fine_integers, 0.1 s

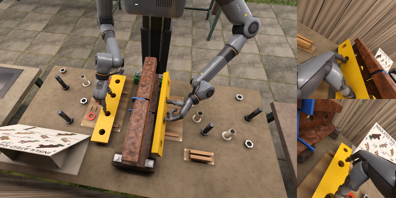R 468 -201 82, 4 -1 -100, 99 -12 4, 66, tips 17 -10 123, 29 101 125, 6 44 75, -13 41 67. L 496 120 122, 4 -96 -27, -98 -9 19, 54, tips 9 2 124, 28 -94 125, 6 -44 67, -14 -55 110. Base. Camera 840 87 795, -51 -8 -86, -15 99 0
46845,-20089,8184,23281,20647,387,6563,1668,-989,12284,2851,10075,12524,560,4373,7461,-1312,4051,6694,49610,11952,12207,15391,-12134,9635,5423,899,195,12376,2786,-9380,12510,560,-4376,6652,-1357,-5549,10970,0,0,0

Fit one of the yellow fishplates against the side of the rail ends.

46699,-20120,8262,23275,20640,417,6554,1680,-997,12284,2858,10238,12505,560,4389,7529,-1302,4051,6687,49333,10664,12212,15024,-11770,10005,3950,1970,-3024,12508,2482,-5883,12205,560,-4374,6714,-1392,-5988,11289,0,0,-5
